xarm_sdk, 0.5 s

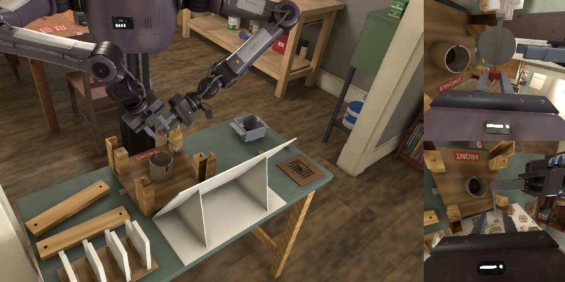R 412 35 250, -18 47 -87, -30 81 50, 35. L 345 49 204, 30 -81 -49, 17 -47 87, 25. Base. Camera 1190 -80 846, -73 27 -62, 28 96 8
right.set_servo_cartesian([412.4, 34.6, 249.7, 150.0, -0.1, -159.6])
right.set_gripper_position(271)
left.set_servo_cartesian([345.2, 48.6, 203.8, 119.7, -0.2, 20.3])
left.set_gripper_position(193)
base.move(0.0, 0.0, 0.0)

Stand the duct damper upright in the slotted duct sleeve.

right.set_servo_cartesian([406.0, 51.9, 218.3, 150.5, -0.2, -159.6])
left.set_servo_cartesian([345.4, 49.1, 203.7, 119.6, -0.3, 20.2])
left.set_gripper_position(115)
base.move(0.0, -0.1, 0.0)
